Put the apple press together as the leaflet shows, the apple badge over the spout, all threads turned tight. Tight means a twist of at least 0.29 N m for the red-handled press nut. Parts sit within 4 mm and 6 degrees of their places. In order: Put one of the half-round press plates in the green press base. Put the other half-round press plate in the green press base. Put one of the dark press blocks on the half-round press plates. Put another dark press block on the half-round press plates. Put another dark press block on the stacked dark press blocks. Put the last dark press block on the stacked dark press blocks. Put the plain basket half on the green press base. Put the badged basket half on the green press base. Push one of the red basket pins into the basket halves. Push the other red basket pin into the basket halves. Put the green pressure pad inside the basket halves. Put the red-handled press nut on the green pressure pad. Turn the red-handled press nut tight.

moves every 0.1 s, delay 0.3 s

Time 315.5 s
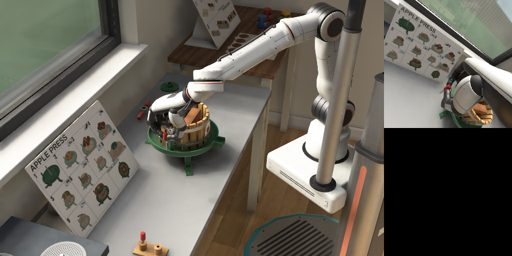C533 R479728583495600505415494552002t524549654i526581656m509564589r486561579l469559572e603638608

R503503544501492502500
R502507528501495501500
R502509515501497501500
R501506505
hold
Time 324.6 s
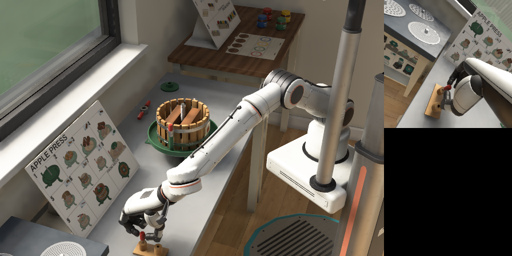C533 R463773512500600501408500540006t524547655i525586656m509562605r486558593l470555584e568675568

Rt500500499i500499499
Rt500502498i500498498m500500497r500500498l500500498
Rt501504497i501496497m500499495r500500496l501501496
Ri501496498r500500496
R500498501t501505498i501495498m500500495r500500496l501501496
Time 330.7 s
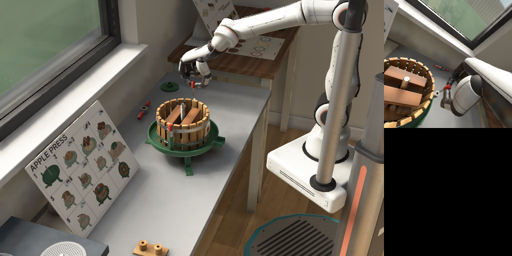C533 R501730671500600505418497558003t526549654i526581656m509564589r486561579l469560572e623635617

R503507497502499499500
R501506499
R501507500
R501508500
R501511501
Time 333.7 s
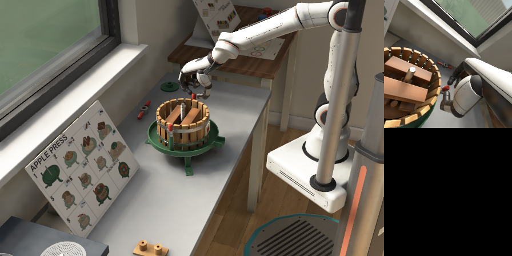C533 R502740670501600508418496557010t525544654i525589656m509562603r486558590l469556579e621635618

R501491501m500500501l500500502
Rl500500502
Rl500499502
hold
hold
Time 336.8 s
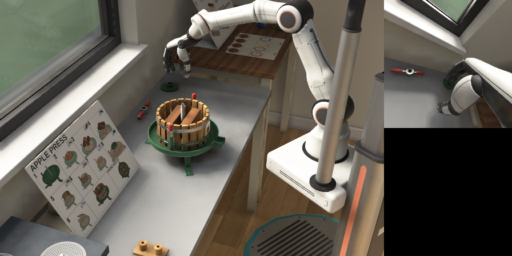C533 R483745731501600501429500571074t522519677i534618679m509611678r486557594l470556585e586650649

R487529545501505502500t500501499i500497499m500497499l500500499
R489530539501505502500t500505499i500497499m500494499r500500497l500500497
R491528531501504502500i500497500m500499500r499500500l501500500
R494522519t500503500i500496500l501500500
R497516510502502501500t500505499i499495499m500499499r500500498l501500499
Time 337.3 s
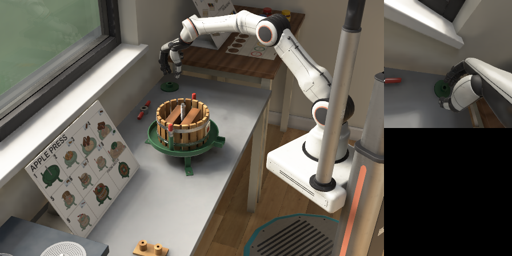C533 R474761758501600499435501576047t522532677i534601679m509599678r486557594l470556585e572672667

R499507504t500498500i500499500m500501500r500500501l500500501
Rt500502500i500498500m500499500r501500500l501500500
R501498500501500501500t499498501i500501501m500502501r500500502l500500502
R501499499t500502500i500499500m500499500l501500500
Rt500499500i500501500m500501500l500500501
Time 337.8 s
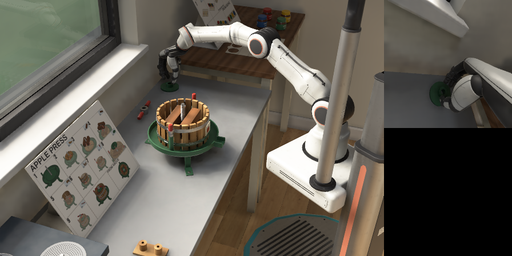C533 R471772767501600499439501579040t522536676i533598677m509597677r486557592l470556583e567686674

hold
hold
hold
R501498499
hold
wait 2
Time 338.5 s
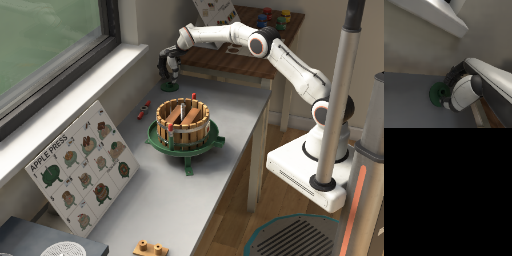C533 R471772768500600500439500579043t522535676i534598678m509598678r486557594l470555585e568685674

R501503500
R502508500
R502512500
R502513500501500500500t500502500i500497500m500498500
R501511499i500499500m500499500
R501508499t501511498i499495499m500495499r500500497l500500497
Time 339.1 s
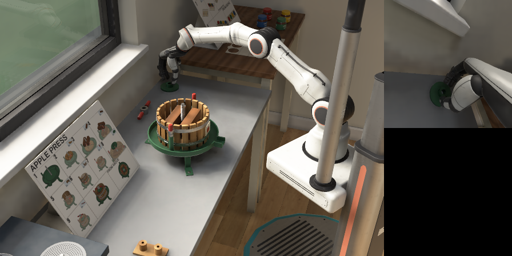C533 R471774767500600500439500579043t522535676i534598678m509598678r486557594l470555585e567686674

R501503500t500499500i500499500m501500500r499500500l501500500
Rt500508499i500495499m500496499r500500498l501500498
Rt500511498i500494499m500494498r500500496l501501496
Rt501515497i499492498m499492498l501501496
Rt502521494i499491498m499491497r500500496l501501496
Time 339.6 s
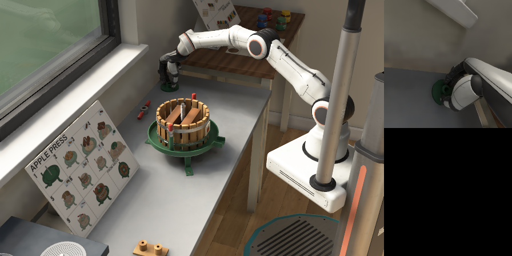C533 R471779768500600501439499579033t522540675i533594677m509595677r486557592l470555583e567687674

R501501500t502521493i499491497r500501496l501501497
Rt502523493i499488497m500490497r500501496l500501497
R501500500r500501496l500501497
R501494500r500501496l500501497
R501488500i498488497r500501496l500501497
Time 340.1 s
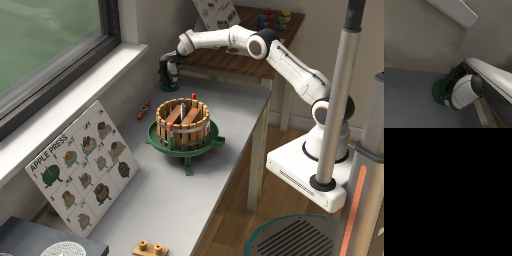C533 R471779767500600501439500579025t522545675i533590677m508590676r486557587l470557579e567687674

R501483500500500500500t502524493i498486496m500489496l500501497
R501482499m500488496r499502498
R501487499
hold
R501496500t502524492r500502499
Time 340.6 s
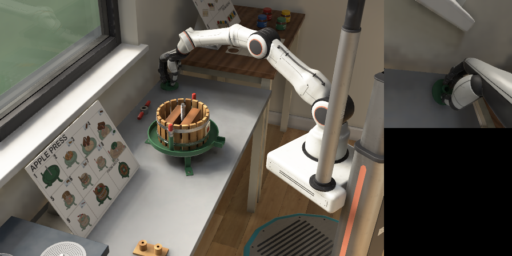C533 R471777768500600500439500579024t522545675i534590677m509590677r486558582l469558574e567686674

hold
hold
hold
R501490496
R501482491
R503475481500499501500
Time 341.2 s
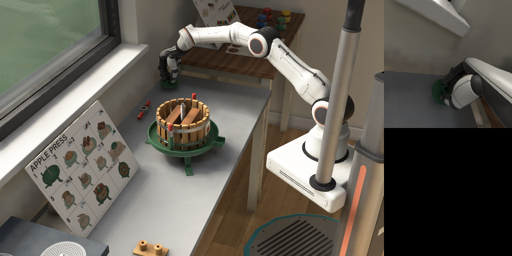C533 R471773767500600500439500579024t522545676i534589677m509590677r486561580l469559573e568685673

R505473470
R507469459
R508467453
R509468449
R509470447
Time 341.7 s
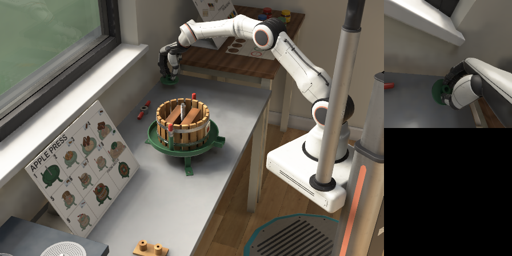C533 R472763757499600501438499579024t522545676i534589677m509590677r486561580l469559573e571674668

R509472447499499498500
R509473448
R509474447
R510475446
R510475446
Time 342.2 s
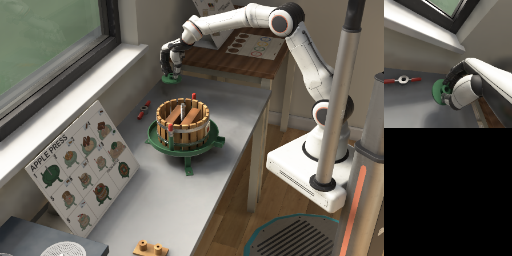C533 R477747730499600502438498578024t522545676i534589677m509590677r486561580l469559573e581654650

R509475445499499499500t504524492i497486496m499488495
R509476445
R510478445498499499500
R510478445
R509479445
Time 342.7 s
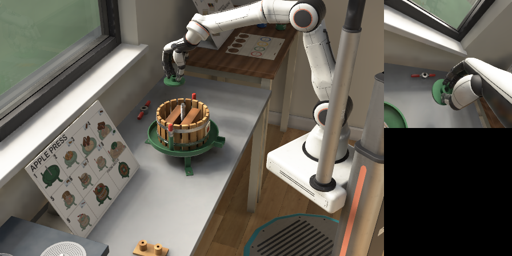C533 R482735700498600502438497578024t522545676i534589678m509590677r486561580l469559573e594642633

R509480443
R510482444
R510483444
R510485444499499499500
R509490448
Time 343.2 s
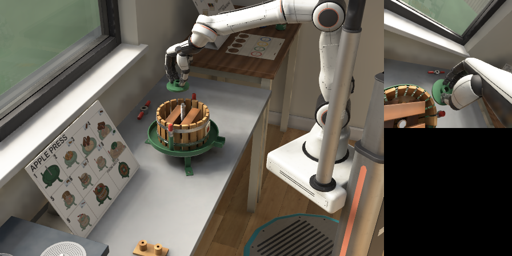C533 R486724670498600502437497578024t523545676i534590678m509589677r486561580l469559573e608637622

R507496456
R505503471498499498500
R503506483
R502505493
R501501498
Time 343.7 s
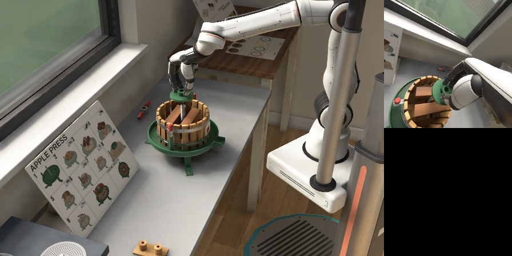C533 R491720645498600502437497577024t523545676i534590678m509589677r486561580l469559573e618636617

hold
hold
hold
Rt502524492
R501500501
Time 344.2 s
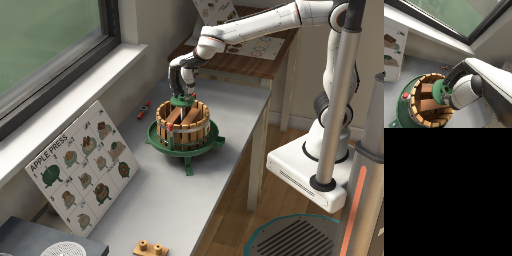C533 R491722640500600501436499577024t523545676i534590678m509589677r486561580l469559573e618636617

R501503501501500501500
R502506501
R502505501500499501500
R501505501
R501505501
R501507500
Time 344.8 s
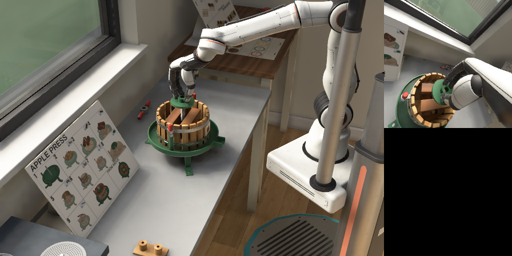C533 R491724640499600501436498577024t523545676i534590678m509589677r486561580l469559573e617636617

R501508500
R501511500
R501514501
R502514501
R501511500
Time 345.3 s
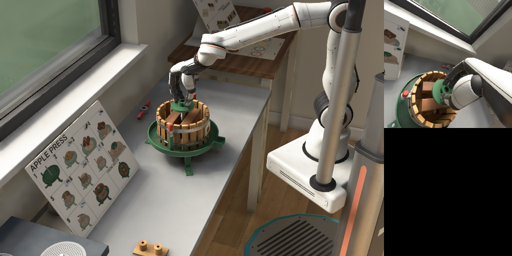C533 R491729641499600501436498576024t523545676i534590678m509589677r486561580l469559573e616636617

R501508500
R501506500
R502503501
Rt501524492
R501498500
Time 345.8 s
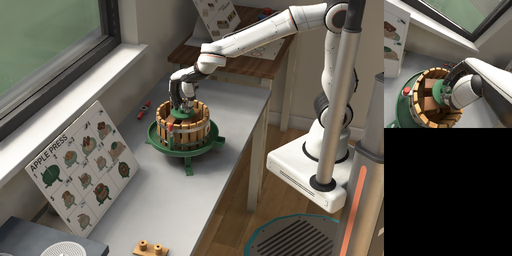C533 R491736641499600501435498576024t523545676i534590678m509589677r486561580l469559573e614636617

hold
hold
R501499500t501512497i499493498m500494498
Rt501500500i500500501m500499500
Rt500499500i500501500m500501500
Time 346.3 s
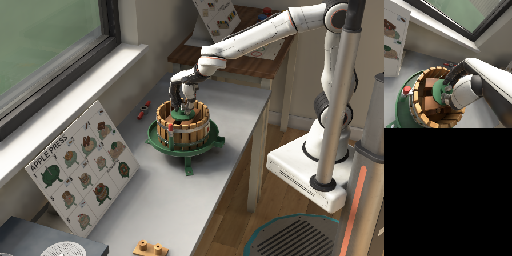C533 R491738641498600501436498576024t522544676i534589678m509589677r486561580l469559573e614636617

Rt500499500i500502500m500502500
R501500500t500499499i500502499m500502499
Rt500498500i500503500m500503500
Rt500497500m500503500
Rt500498500i500502500r500500501l500500501
R501495501t500498500r500500504l501498505
R502487500t500498500i500501500m500501500r500497508l500498504
R501477501500499501500t500495500i500505500m500505500r500498505l501497508
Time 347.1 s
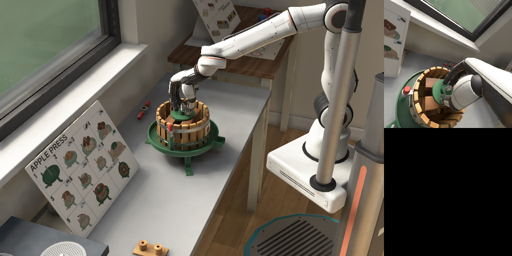C533 R491738641498600501436498576032t522541676i534594678m509593677r486561580l469559573e613636617

R499469504500497501500t500495501r500497508
R491470514500493500500r500498507l500500504
R480479528500487499500r500498505l501500503
R472493539499485499500r500500503
R470507544499486500500l501500502
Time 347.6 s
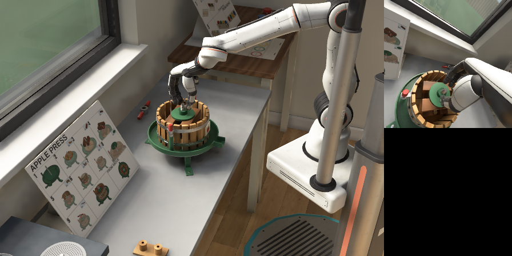C533 R491729641497600501434497575042t522536676i534598678m509598677r486558588l469556581e617636617

R471518544500488501500l500500502
R473524543501490502500l500500501
R474527541501491502500
R475529540500491502500
R475531539500491502500
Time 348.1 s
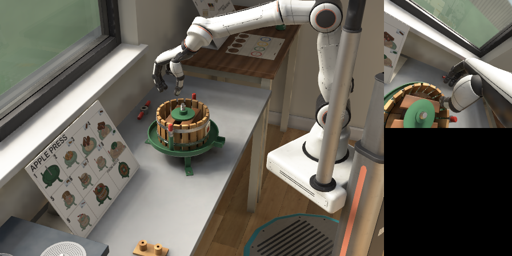C533 R476728661500600500417501556045t521534677i534599678m509599677r486557594l470556584e604638622

R476532539501492502500
R478534538501492502500
R479534537500492502500
R479536538500492502500
R479537537501493502500
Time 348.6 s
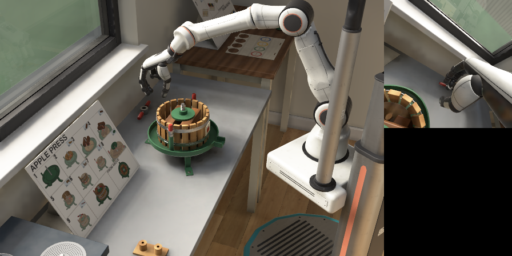C533 R462744682501600500408501540045t521534677i534599678m509599677r486557594l470556584e584647635

R481535534501494502500
R485531529500496502500
R489524522500497502500
R493517516
R497509508
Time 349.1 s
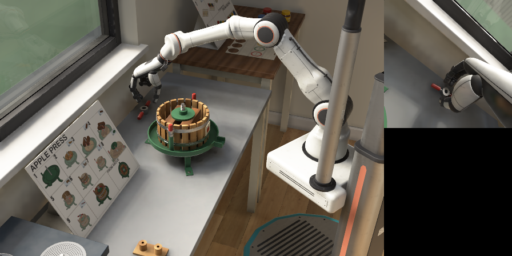C533 R450763702501600500403501526044t521534677i534599678m509599677r486557594l470556584e567665650

hold
R501499500501500501500
hold
hold
R501504500500499500500
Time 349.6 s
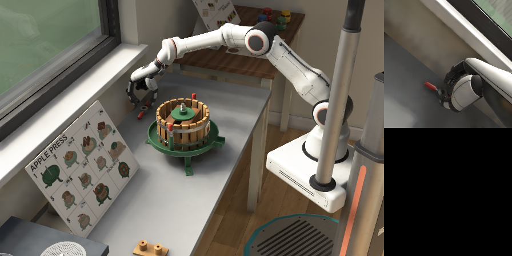C533 R446771710500600500403500523044t521534677i534599678m509599677r486557594l470556584e562673656

R501509499
R501515500500499500500
R501516500t500503500i500498500m500498500
R502514500t500504499i499499500m500499500
R502508500t501511498i499495499m500496499r500500497l501500498
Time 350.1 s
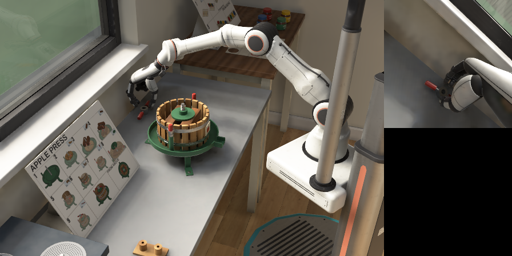C533 R446773710500600500402500522044t521534677i534599678m509599677r486557594l470556584e562674656

R502503500t500501500i499500500m500501500r499500500l501500500
R501501499t500506499i500497499m500497499r500500498l500500499
Rt500511497i500495499m500495499r500500496l500501497
Ri500494499l501500496
Rt501515496i499493499m500493498r500500496l501501496
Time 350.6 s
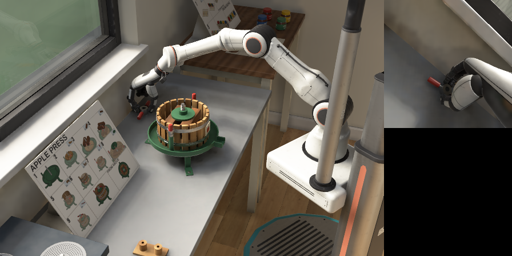C533 R446780710500600500402500521035t522541676i533596677m509597677r486557592l470556583e561677657

Rt502517495i499491498m500492497r500500496l501501497
Rt502518495i499489497m500491497r500501496l501501497
R501497500t502519495r500501496l500501497
R501492500m500491498r500501496l500501497
R501485500i498489498r499501496l500501497
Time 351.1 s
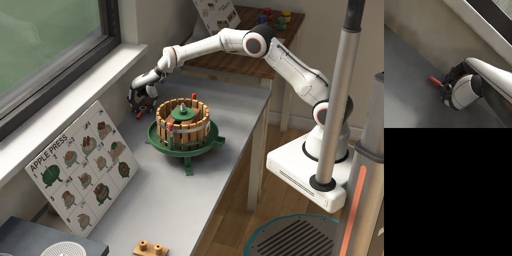C533 R446780709500600500402500521028t522545675i533594677m509594676r486557588l470557579e561677657

R501482500t502519494m499490497l500501497
R501484500r499501497
R501490500
Rr500502499l500501499
hold
